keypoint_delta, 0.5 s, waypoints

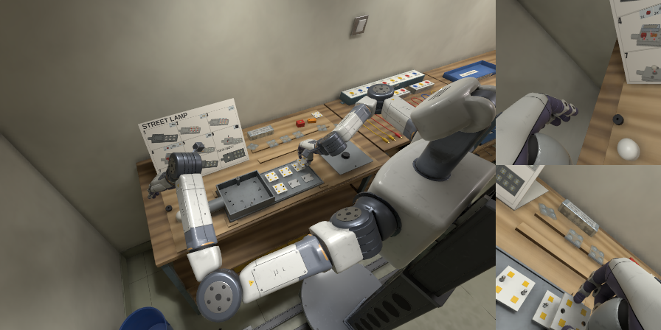R 219 775 760, -6 100 7, -42 -9 90, 18, tips 15 24 124, 16 70 125, 7 45 63, -10 42 56, -22 42 51. L -276 652 491, 0 100 0, 94 0 -34, 96, tips 15 12 123, 21 -106 124, 4 -106 125, -13 -107 122, -28 -104 102. Base. Camera 854, -3 72 69, 100 4 0

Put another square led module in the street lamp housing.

R445509418501497496513504469t501516496i502484496m500500500r500500500l500500500 L499500500501500500501500500 B500500500
